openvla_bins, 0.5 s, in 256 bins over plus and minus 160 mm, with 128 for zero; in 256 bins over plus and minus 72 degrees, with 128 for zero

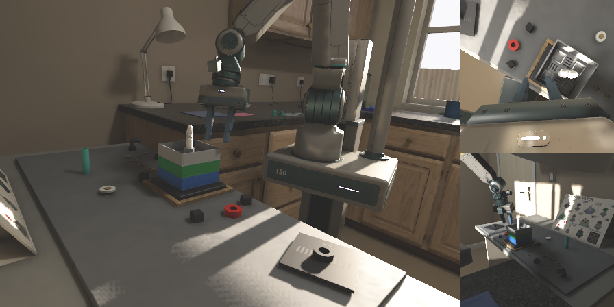R -32 -41 702, -15 99 -5, -97 -13 21, 35. Camera 295, 7 -96 -26

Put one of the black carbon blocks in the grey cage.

177 190 92 158 89 117 81
